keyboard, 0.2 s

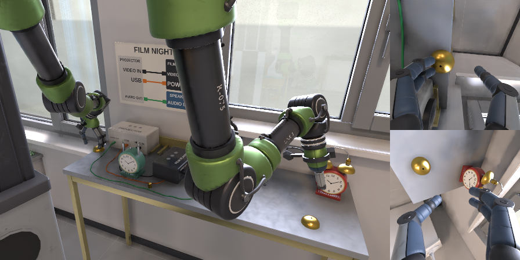R 388 407 655, 47 79 39, 16 -52 84, 52, tips 0 -35 146, 12 34 147, -12 34 147. L -483 547 1124, 0 100 0, -93 0 37, 75, tips 0 46 145, 12 -45 147, -12 -45 146. Base. Camera 578, 1 38 92, 100 -2 0

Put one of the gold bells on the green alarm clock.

R> x1 L> d11 f1 s4 x19 thumb 0 -7 -6 index 0 6 -5 middle 0 7 -5
